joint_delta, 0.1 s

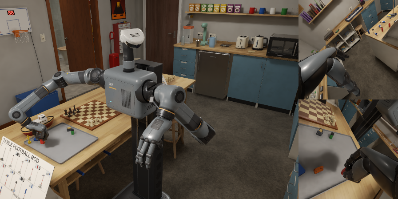R joints 34 79 -57 68 -67 95 30, 411 -447 91, 1 -1 -100, -76 65 -1, 13, tips 16 31 123, 25 61 125, 6 60 124, -13 41 57. L joints -3 61 43 132 74 -103 20, 418 439 404, 0 0 -100, -100 0 0, 96, tips 17 13 122, 29 -106 123, 6 -107 125, -18 -107 121. Torso joints 715. Base. Camera 938 837 914, -72 -56 -42, -62 79 0

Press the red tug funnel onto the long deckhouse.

R493572522566528532502487t504524491i499486494m500488495r500501499 L500500501501500499500500 B500500500
